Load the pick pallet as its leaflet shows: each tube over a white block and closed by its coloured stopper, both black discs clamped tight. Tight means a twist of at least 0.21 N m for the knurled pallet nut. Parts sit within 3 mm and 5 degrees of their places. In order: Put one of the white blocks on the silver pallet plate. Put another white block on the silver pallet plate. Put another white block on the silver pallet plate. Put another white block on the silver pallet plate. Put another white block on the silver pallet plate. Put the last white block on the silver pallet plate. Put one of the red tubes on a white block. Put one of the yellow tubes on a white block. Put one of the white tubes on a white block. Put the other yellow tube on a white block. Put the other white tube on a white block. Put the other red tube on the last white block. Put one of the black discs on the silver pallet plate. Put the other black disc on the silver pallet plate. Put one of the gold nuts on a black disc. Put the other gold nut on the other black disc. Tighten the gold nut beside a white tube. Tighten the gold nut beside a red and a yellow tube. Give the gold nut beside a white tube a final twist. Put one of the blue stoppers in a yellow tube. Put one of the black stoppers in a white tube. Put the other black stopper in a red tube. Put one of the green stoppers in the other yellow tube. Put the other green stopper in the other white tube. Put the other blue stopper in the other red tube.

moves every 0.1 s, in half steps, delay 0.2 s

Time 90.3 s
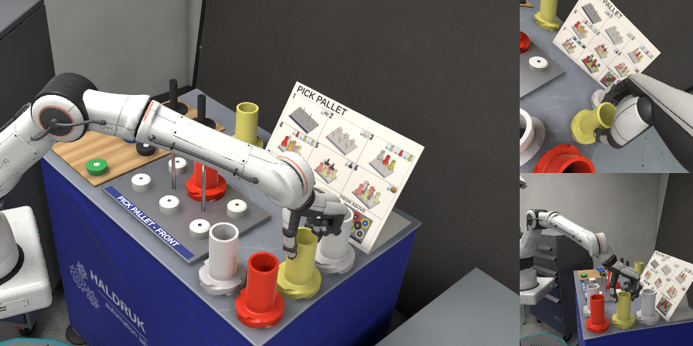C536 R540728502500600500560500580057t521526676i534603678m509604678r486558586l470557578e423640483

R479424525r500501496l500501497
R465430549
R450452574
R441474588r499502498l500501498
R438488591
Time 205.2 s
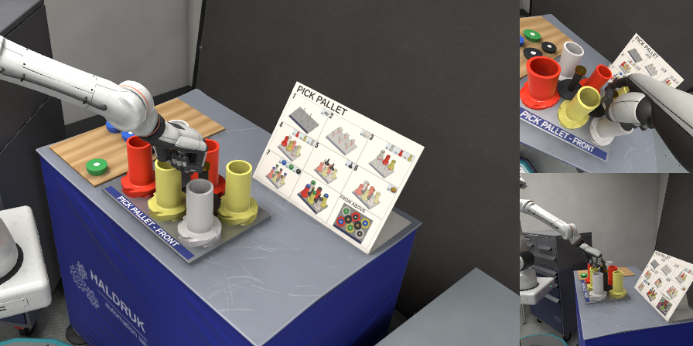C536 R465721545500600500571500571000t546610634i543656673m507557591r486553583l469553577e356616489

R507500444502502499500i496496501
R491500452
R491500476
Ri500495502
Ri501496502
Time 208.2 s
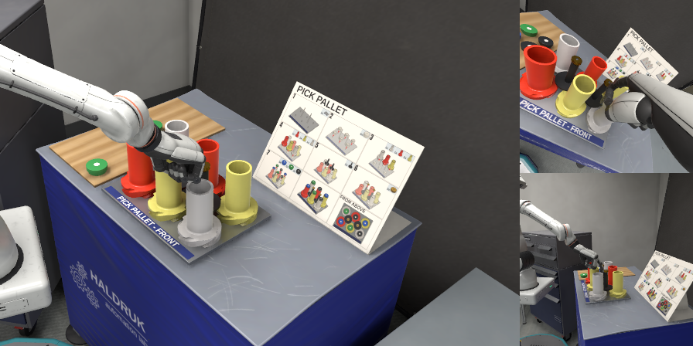C536 R462722536500600501572499569000t546610634i540655673m507557591r486553583l469553577e349616488

R543500529i500504499
R548500504i499503499
R547498476502500499500i498503499
R529498457i497501499
R506498447i496499500
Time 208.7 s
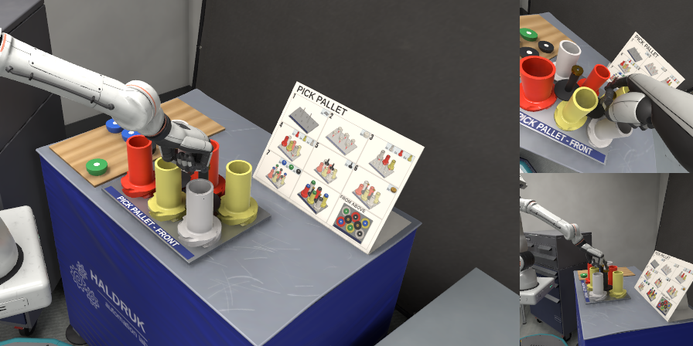C536 R468722545499600500571501570000t546610634i544658672m507557591r486553583l469553577e358615490

R492498454i497496502
R491500476i499493502
Ri500493502
Ri500495502
Ri500496502
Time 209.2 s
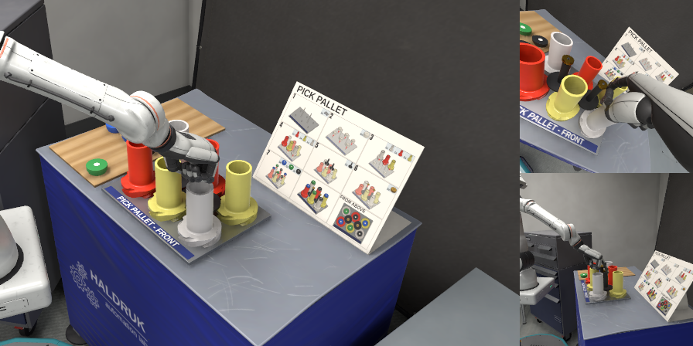C536 R471722535500600501571499570000t546610634i540657671m507557591r486553583l469553577e358615490

R487498494i501498501
R464498490i501501499
R452498498i501503499
R454500519
R470500539500498500500i503503499
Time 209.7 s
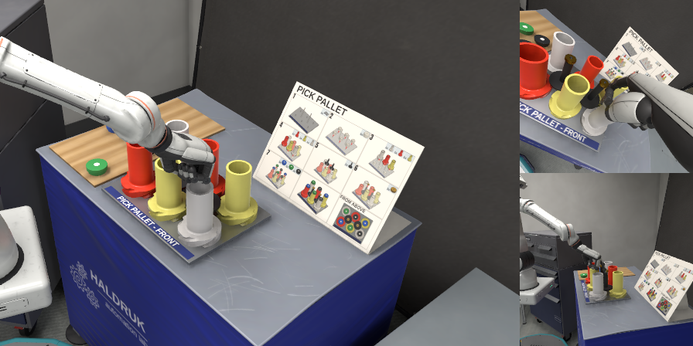C536 R466721534500600501572500570000t546610634i539654673m507557591r486553583l469553577e352616489

R495500551i502503499
R521498546i502505498
R543500529
R548500504i499503499
R547498476
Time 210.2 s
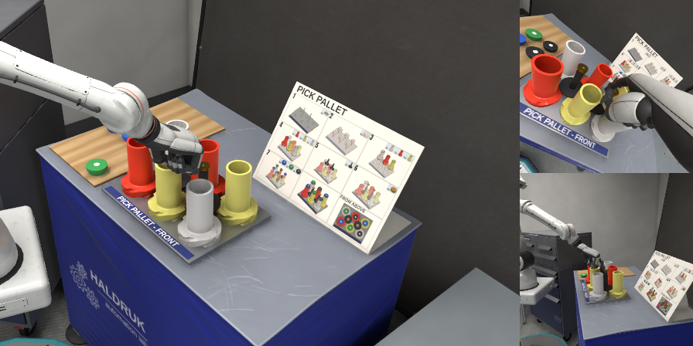C536 R463722544500600500571500570000t546610634i542655672m507557591r486553583l469553577e352616488

R537494463i497499501
R527488462
R514480475i498496501
R505474490i500498500
R501464504
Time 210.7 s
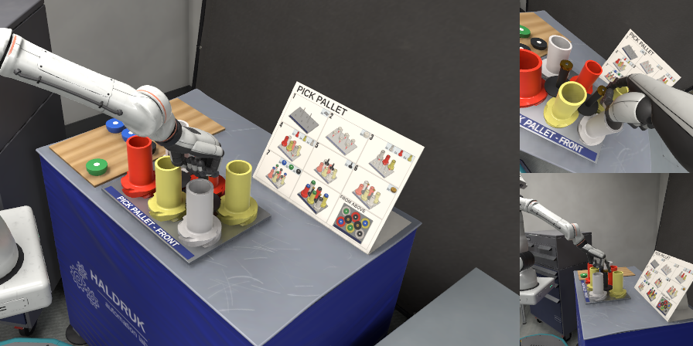C536 R474720539500600501571499571000t546610634i541658672m507557591r486553583l469553577e361615491

R503452514
R505456526
R508472538
R509488541
R507496530
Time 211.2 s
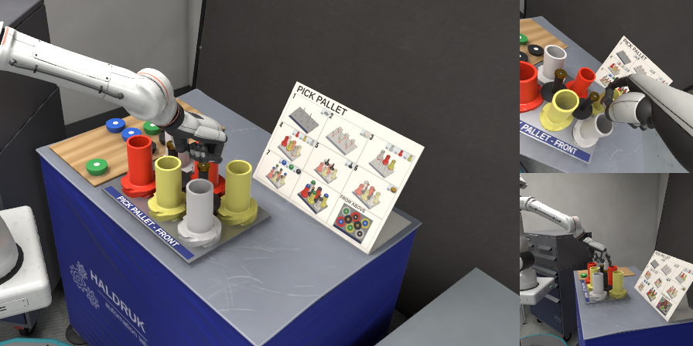C536 R475710541500600501571499570000t546610634i541656672m507557591r486553583l469553577e359615490

R504496518
hold
hold
hold
Rt500498504i500500501m500499501
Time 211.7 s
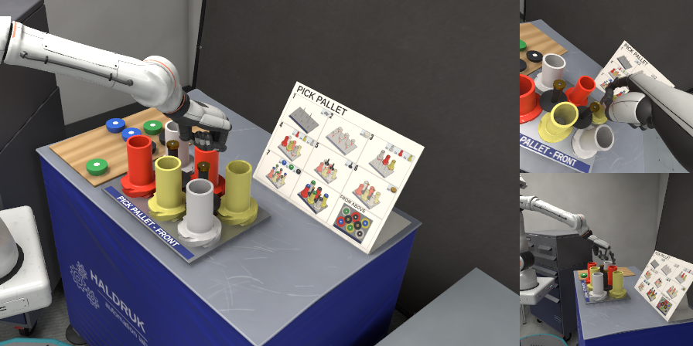C536 R477709549500600500571500570000t546610634i541656672m507557591r486553583l469553577e362615491

Rt498479522i498498502m500497516r500500501
Rt492445541i495495504m500514557r500501502l500500501
Rt484406539i494493504m501560579r500501504l501500502
Rt481401518i495494503m502590562r500503508l501502506
Rt483431500m502573525
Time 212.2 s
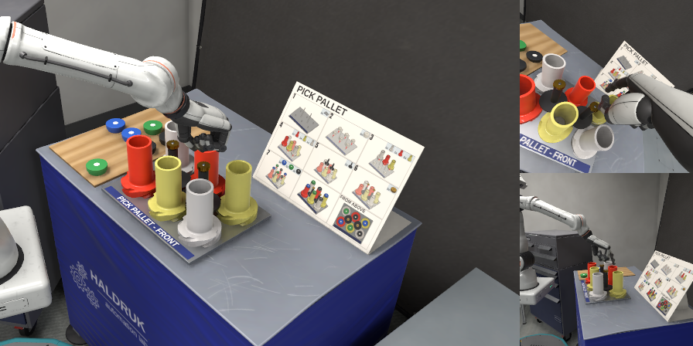C536 R477709549500600500571500570013t542573668i537654675m507560634r486554585l469553578e362615491

Rt490467495m500536503
Rt496489497m500511499r500501502l501501502
Rt499497499m500504500r500501502
R499494498t499508501i500495501m500493500
R499486498500498500500t499513501i500489501m500488500
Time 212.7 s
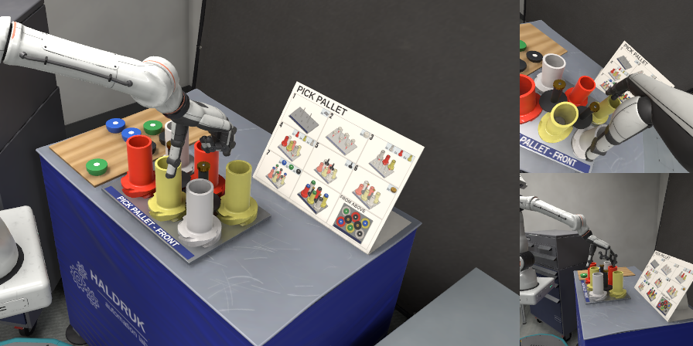C536 R477709549500600501571500570136t522485675i533649677m509647678r486557592l470555584e362615491

R500480500500496500500t500512501i500487501m500488500
R501478502500496500500t500511500i500489500m500488500
R500476506500492500500t500512500i500489500m500488500
R502472512500488500500t500511500i500490500m500488500
R504474516500486500500t500512500i500490500m500488500
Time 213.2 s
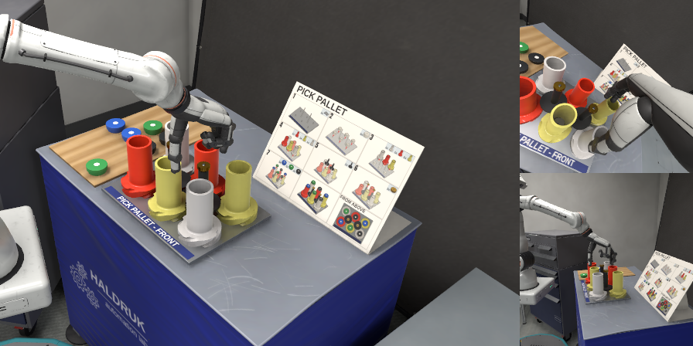C536 R477705549500600500569500573109t521502677i533632678m509631678r486557594l470556585e362615491

R502486518500484500500t500510500i500490500m500488500
R504502522503484501500t500510500i500490500m500488500
R507516525503484501500t500509500i500489500m500488500
R506528523500482500500t500509500i500489500m500488500
R504530518500484500500t500509500i500488500m500489500
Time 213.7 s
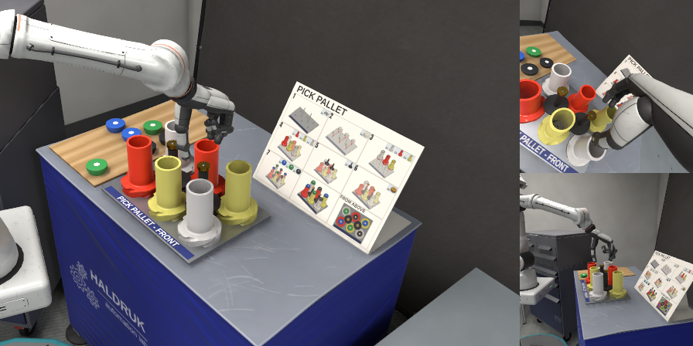C536 R478701554501600501559499581076t521518677i533617678m509614678r486557594l470556585e366615492

R502530512502488499500t500509500i500489500m500495500
R500530506502488499500t500508500i500494500m500496500
R498526501502490499500t500503500i500496500
R499522498500494500500m500499500
R499516498500496500500t500504499i500497499m500498499r500500499l500500499
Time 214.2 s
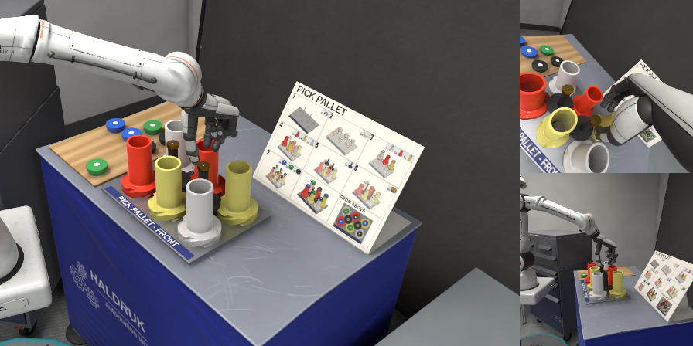C536 R479709559500600500546499589047t521532677i533600678m509600678r486557594l470556585e374616495

R500514500t500502500i500500499m501500500r499500500l500499500
R499510498502498499500i500501500l500499500
Rm500501500r500500501l500500501
Rl500501500
hold
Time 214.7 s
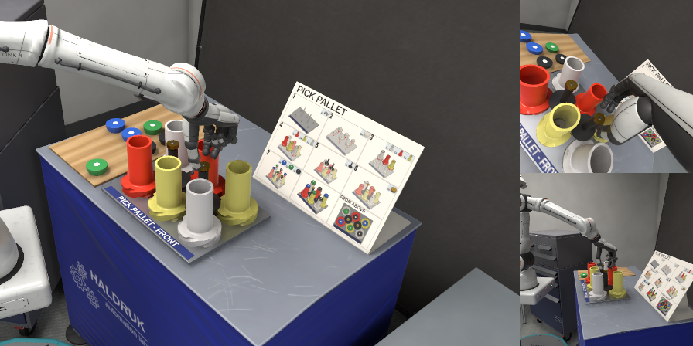C536 R479714559500600501543499591042t521535677i533598678m509598678r486557593l470555585e376617495

hold
Rl501500500
hold
hold
R497498499
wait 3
R500508500499498503500t500506500i500495500m500496501
R500518500
R499522498t500506500i500494500m500495500
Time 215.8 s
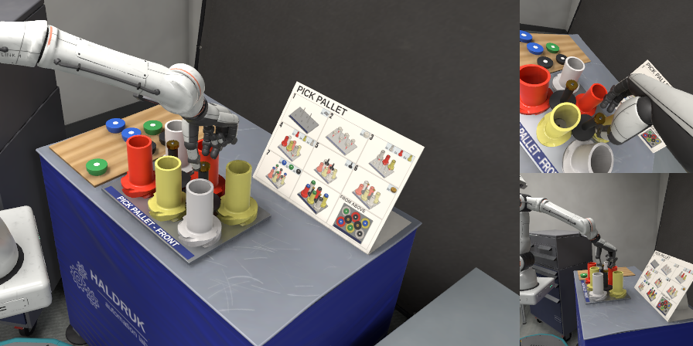C536 R479714559500600501542499591042t521535677i533598678m509598677r486557594l470556585e376616495

R497518499t500505500i500494500m500494500
R497512499t500505500i500494500m500494500
R499508498t500500499i500494500m500495500
Rt500502499i500499499m500499499
Rt501514496i499494498m500494497r500500498l500500498
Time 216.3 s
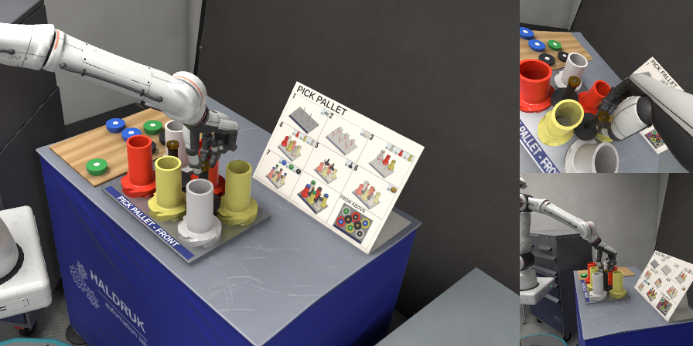C536 R479719559499600501542500591026t522542677i533589678m509590679r486557594l470556585e379617496

Rt502527492i498489496m499489495r500500496l500500496
Rt503534488i498484495m499485494r500500496l501500496
Rm499485494r500500496l501501496
Rr500500496l501501496
R500500500500504500500i497485495r500500496
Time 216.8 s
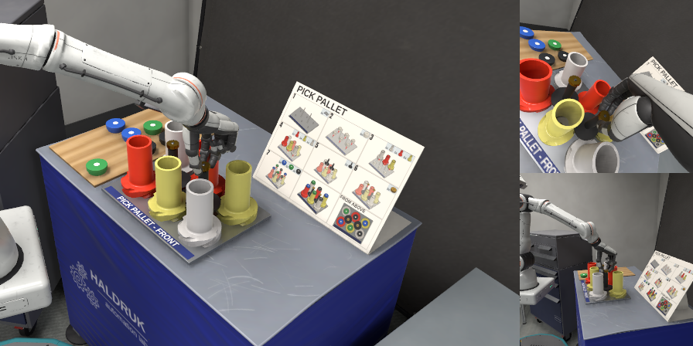C536 R479719559499600501542500591022t522545676i534587678m508588677r486557590l470556581e379617496

R500500500500516500500r500501496l500501497
R500500500500530500500r500501496l500501497
R499500498500536500500
R499498498499538498500r499501496l500501497
R500498500499538498500
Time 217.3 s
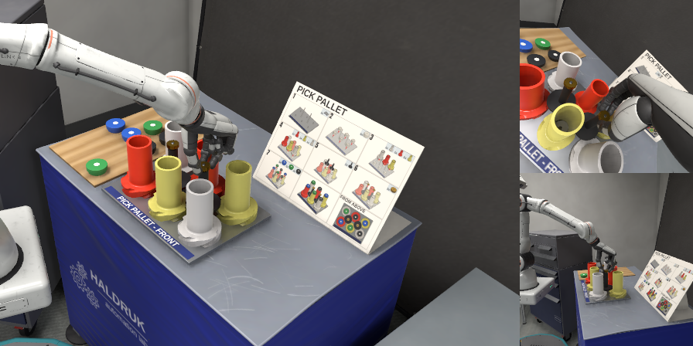C536 R479720559499600501558500581021t520545676i534587678m508588677r486558583l470558575e374616495

R499500498499536498500
R499500498497536499500t507531489r500502499l500501499
R499500498498536501500
R499500498500536500500
R499500496499536498500t509531489m500484493r499502499
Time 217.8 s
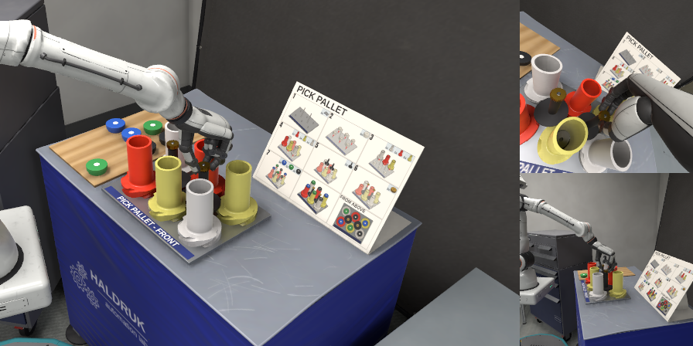C536 R478720559499600501583501556021t518546676i534586678m508589678r486560580l469560572e369616494

R499500498497536499500
R499500498498538501500
R499500498498538501500
R499500496498538501500t508531489i496484494
R499500496498538501500
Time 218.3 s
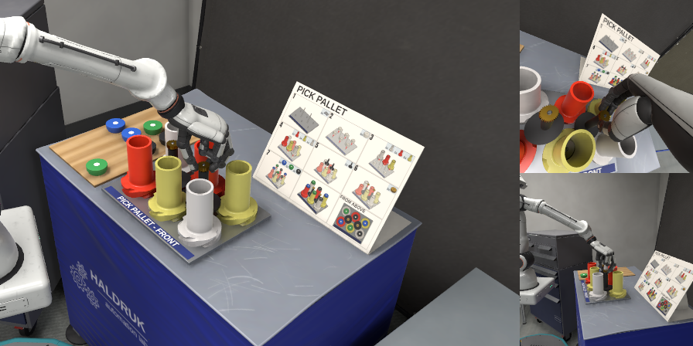C536 R479720559499600501597501524021t519546676i535587678m509589677r485561579l469560572e367615494

R499500498497538499500
R499498496497538499500
R499498496500538500500
R497500497500538500500
R497500497498538501500
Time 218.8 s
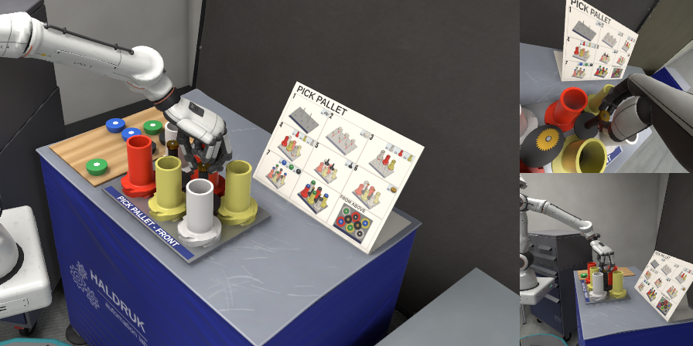C536 R478720559500600501599500488021t519546676i534587678m509589677r485561579l469560572e370616497

R497500497499538503500t510531489
R497498497499538503500
R497500497499540503500t512531489
R497500497499540503500
R497500497498530501500
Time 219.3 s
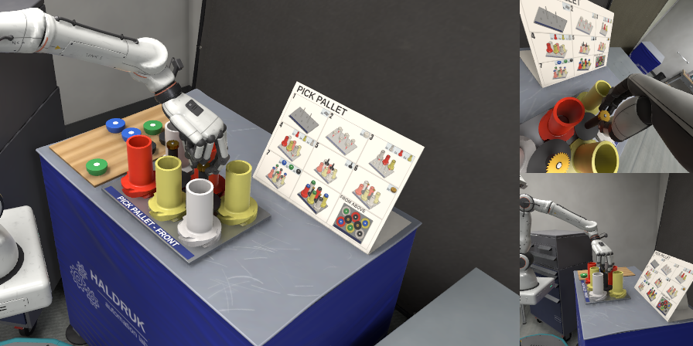C536 R478720559500600501591501458021t517546676i534587678m509589678r485561579l469560572e375617502

R496500495498520501500t514531489
R496498495501516502500
R499498498500498500500
Rt516531489i496484494
hold
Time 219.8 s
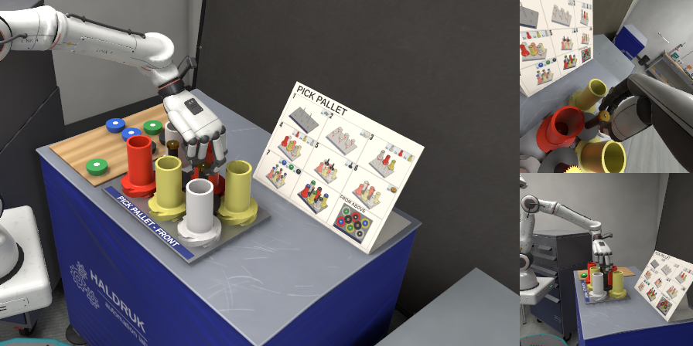C536 R479720559500600500581500441021t517546676i534586677m509589678r485561579l469560572e379618507

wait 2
Rt511524492i498488496m499488495
R499496496t504508498i499496499m500496499
R499494496t500499500i500501500m500501500
R499492496t500499500i500501500m500501500
R497478499t500499500i500502500m500502500
R497464499500498500500t500499500i499502500m500502500
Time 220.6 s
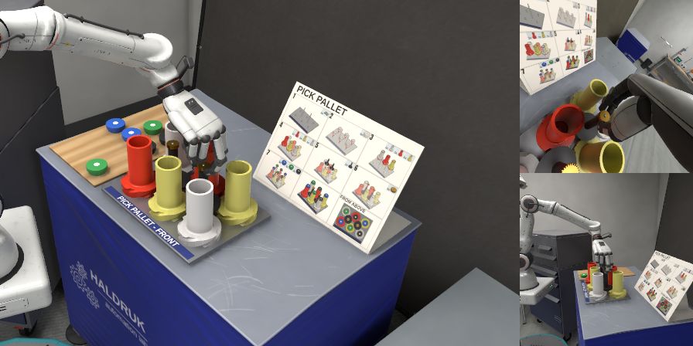C536 R479720559500600500583500444024t519544676i534588678m509590678r485561579l469560572e378618506

R497460499500488500500t500495500i499505500m500505500r500499502l500499502
R496462500500476500500t501492500i500508500m500506500r500500505l500500504
R494466502500468500500t502493500r500497508l501498505
R491468505502464499500r500499504l502497508
R488472509502462499500r501496506
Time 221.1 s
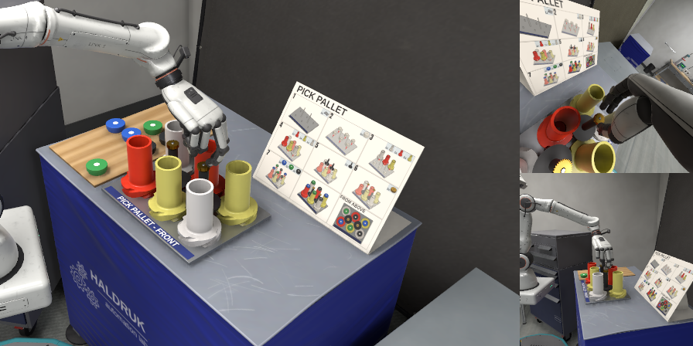C536 R478712559500600500588500452035t519538676i533594678m509596678r485560582l468559574e375617502

R486476509500464500500i500501500r501497505l500500502
R485482512500464500500l500500503
R482488515502464499500r500500503
R482492515503464501500
R482494515503464501500r499501502l501499501
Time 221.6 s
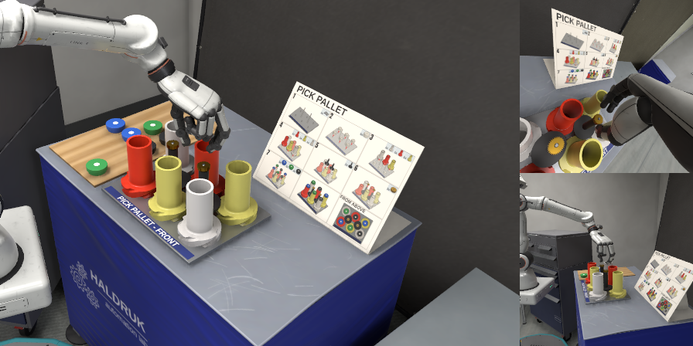C536 R475705562500600500599500485042t521534676i534598678m509598678r487556591l469557582e367615495

R482498515502462499500
R482500515502462499500
R484502514503464501500
R483502513503464501500
R483502513502464499500
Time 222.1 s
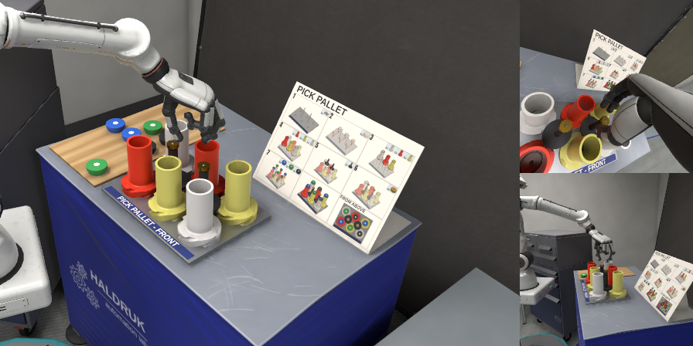C536 R470704568500600500597500525042t521534676i534598678m509598678r486557594l470555585e361615490

R484504514502464499500
R484504514501464502500
R484504514501464502500
R483504517503464501500
R482504515503462501500
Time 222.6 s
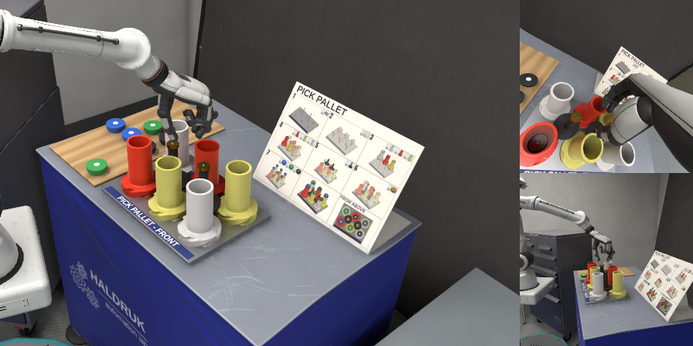C536 R466705572501600500584500554042t521534676i534598678m509598678r486557594l470555585e360615489

R482504515501462504500
R483506517501464504500
R481508518503464501500
R480510516503464501500
R482516515501464502500
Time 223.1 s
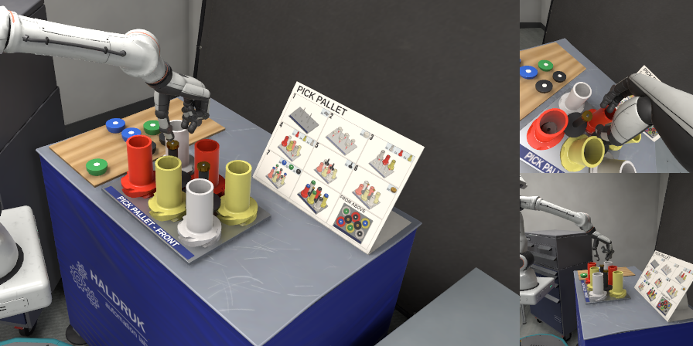C536 R461706577500600500557500582042t521534676i534598678m509598678r486557594l470555585e363615492

R486522514501466504500
R490524508501470504500
R495522504503476501500
R496518501503484501500
R497512499501490502500
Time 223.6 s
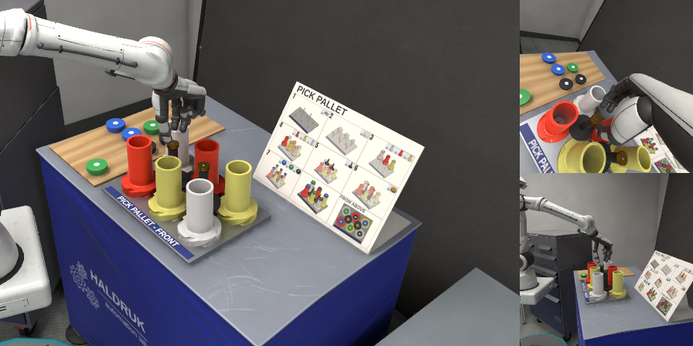C536 R458711581500600500530500595042t521534676i534598678m509598678r486557594l470555585e369616495

R499504498501494502500
R499500498
hold
hold
hold
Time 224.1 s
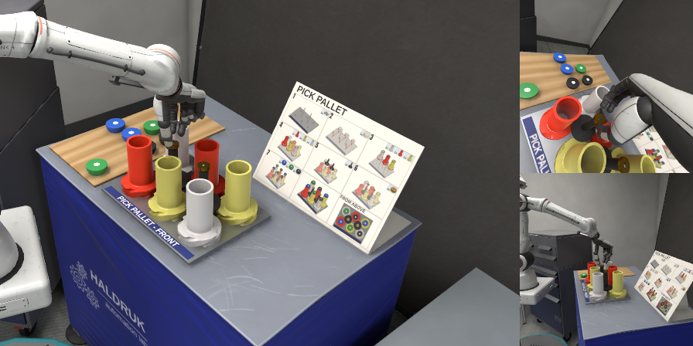C536 R457714581500600501521499598042t521534676i534598678m509598678r486557594l470555585e372616496

R497510497t501502500i500498500m500497499
R497520497498498501500t501504500i500496500m500494499
R499522496i500496500m500495500
R499518498t500503500i500496500m500496500
R499512496t500503500i500496500m500496500
R499506498i500496500m500495500
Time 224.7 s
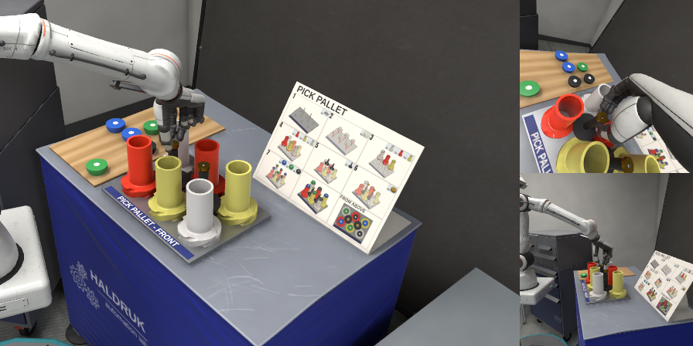C536 R457717581499600500520500598035t522538676i534595678m509593677r486557594l470555585e373616497

R499502498t500503500i500495500
Rt500503500i500495500m500501500
Rt500503500i500495500
Rt500499500i500499500m500499500
Rt501510497i499494498m499493498r500501498l500500498
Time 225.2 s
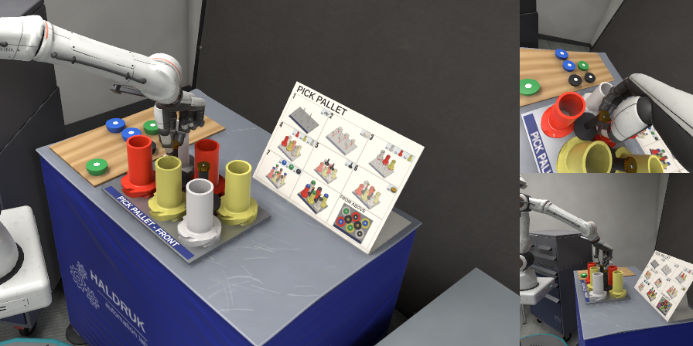C536 R457720581499600501520500598026t522542676i534588678m509590678r486557594l470555585e374616498

Rt502520494i498490496m499488496r500500496l501500496
R499498498500504500500t502525493i498487496m499487495r500500496
R499498498500516500500t502524493r500500496l501501496
R499498496500530500500t502524492i498487496m499487495r500500496l501501496
R499498496499536498500t502526492r500501496
R499498498499538498500t503529490i497485495m500485494r500501496l500501497
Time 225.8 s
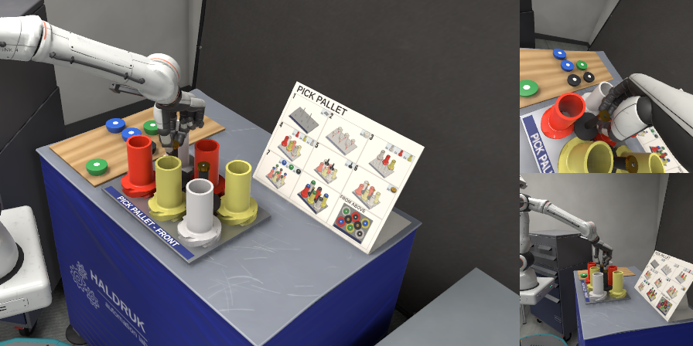C536 R457720581499600500525500597021t522544676i534587678m509588677r486557589l470556580e373616497

R499498498499538498500i496484494m500484493r500501496l500501497
R499498496499536498500t503529489r500501496l500501497
R499498496499534498500r500501497l500501497
R499498496499536498500
R499498496499536498500t503529490r499502498l500501498
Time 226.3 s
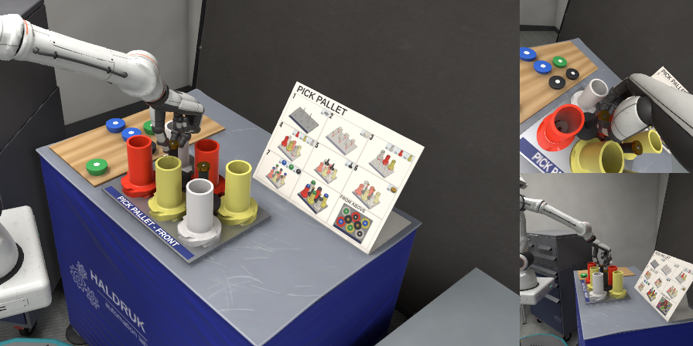C536 R457720581499600500557500582021t522545676i534587678m509588678r486558583l470558575e366615493

R499498496500534500500
R499498496498534501500
R499498496497536499500r500502499
R497498497497538499500
R499498496498538501500
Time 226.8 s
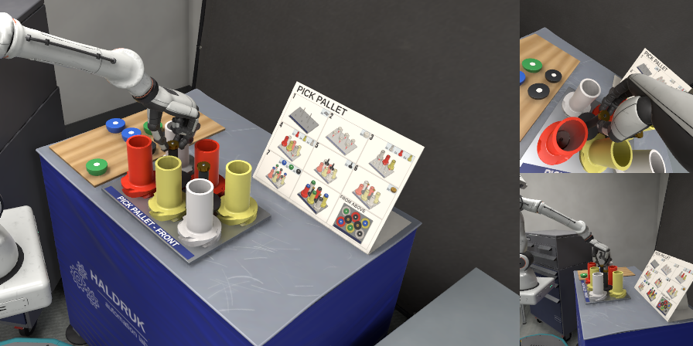C536 R457720581499600501581501558021t522545676i534587678m509588678r486560580l469559572e363615492

R499498496498538501500
R499498496497538499500
R499498496497538499500
R499498496498538501500
R499498496498538501500
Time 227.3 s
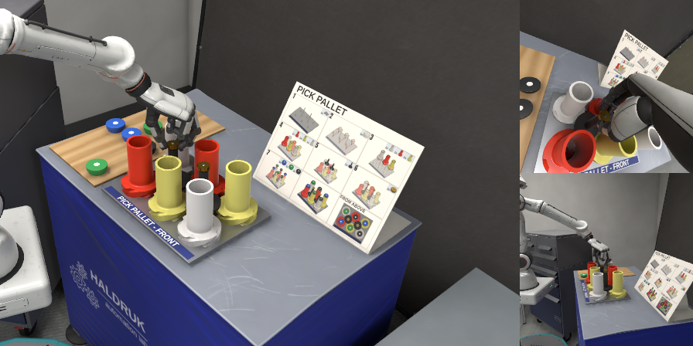C536 R456720581499600501597501526021t521545676i534587678m509588678r486561579l469559572e365615494

R498498494498538501500
R498498494498538501500
R498498494498538501500
R496498495498538501500
R496498495498538501500
